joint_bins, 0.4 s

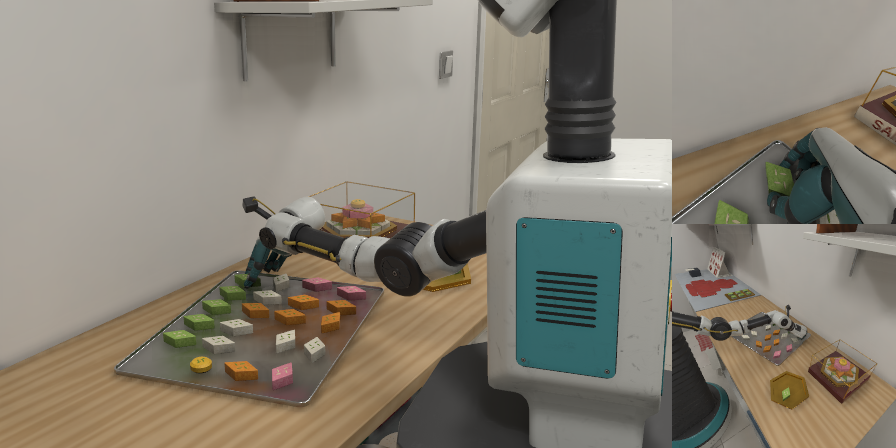R joints 54 20 40 3 -46 57, 714 -466 19, 43 27 -86, 53 -85 0, 17, tips 15 24 124, 15 68 125, 6 44 72, -10 40 64, -21 39 58. Torso joints 315. Base. Camera -70 738 610, 41 -86 -32, -90 -43 -2

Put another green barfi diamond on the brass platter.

126 128 132 128 126 129 4 128 129 128 128 127 127 128 128 126 128 128 126 128 128 127 128 128 128 128
